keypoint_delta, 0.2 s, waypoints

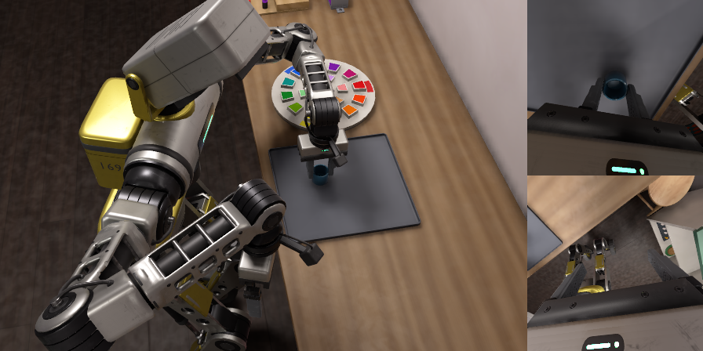R -24 880 483, 0 100 0, -19 0 -98, 110. L 112 1135 921, 0 100 0, -99 0 -16, 40. Base. Camera 1172, -2 78 63, 100 3 0

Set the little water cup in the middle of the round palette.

L500495500504499501496499499 B500500500
